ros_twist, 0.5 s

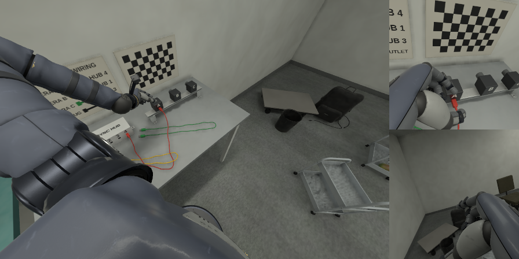R 498 -329 456, 76 47 -45, 64 -66 39, 72, tips 15 -12 123, 15 105 124, 6 43 75, -10 40 66, -21 39 60. L 427 520 255, 70 -19 -68, -26 -97 0, 16, tips 15 -25 124, 15 -69 126, 6 -43 74, -10 -41 66, -21 -39 60. Base. Head 34 53. Camera 110 42 693, 50 34 -80, 56 -83 0

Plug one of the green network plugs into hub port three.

right_twist: {linear: {x: 0.000, y: 0.000, z: 0.000}, angular: {x: 0.00, y: 0.00, z: 0.00}}
right_gripper: {position: 0.072}
right_thumb: {thumb_x: 0.000, thumb_y: 0.000, thumb_z: 0.000}
right_index: {index_x: 0.000, index_y: 0.000, index_z: 0.000}
right_middle: {middle_x: 0.000, middle_y: 0.000, middle_z: 0.000}
right_ring: {ring_x: 0.000, ring_y: 0.000, ring_z: 0.000}
right_little: {little_x: 0.000, little_y: 0.000, little_z: 0.000}
left_twist: {linear: {x: -0.001, y: 0.000, z: 0.000}, angular: {x: 0.00, y: 0.00, z: 0.00}}
left_gripper: {position: 0.016}
left_thumb: {thumb_x: 0.000, thumb_y: 0.000, thumb_z: 0.000}
left_index: {index_x: 0.000, index_y: 0.000, index_z: 0.000}
left_middle: {middle_x: 0.000, middle_y: 0.000, middle_z: 0.000}
left_ring: {ring_x: 0.000, ring_y: 0.000, ring_z: 0.000}
left_little: {little_x: 0.000, little_y: 0.000, little_z: 0.000}
cmd_vel: {linear: {x: 0.000, y: 0.000}, angular: {z: 0.356}}
head: {pan: 0.00, tilt: 0.00}
